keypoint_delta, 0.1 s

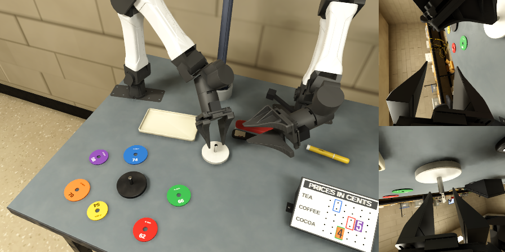R 75 664 560, 23 62 -75, 96 -1 29, 41. L 152 556 507, -91 24 -33, 30 95 -14, 54. Camera 711, 0 72 69, 100 1 0

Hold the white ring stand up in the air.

R502510494500498499500499499
